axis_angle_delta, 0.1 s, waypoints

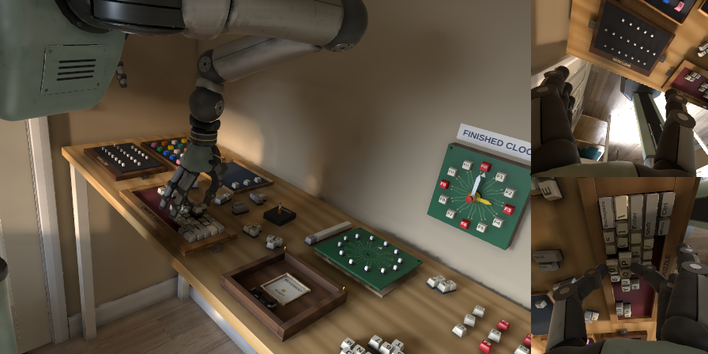R 367 -117 879, -2 1 -100, -94 33 2, 28, tips 0 -24 145, 23 80 145, 0 22 146, -23 80 145. L 476 321 1082, 0 0 -100, 0 -100 0, 126, tips 0 76 145, 23 -74 147, 0 -74 147, -23 -74 147. Base. Camera -318 -627 1317, 82 41 -39, 49 -86 12

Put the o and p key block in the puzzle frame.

right position: 0.0 -0.1 -0.9; rotation: 0.10 0.39 0.92 0.5; gripper: 1.4; thumb: 0.0 0.9 -0.2; index: 0.0 0.0 0.0; middle: 0.0 -1.2 -0.4; ring: 0.0 0.0 0.0
left position: 0.0 0.0 0.0; rotation: 0.58 -0.82 -0.02 0.1
base: 0.0 0.0 0.1
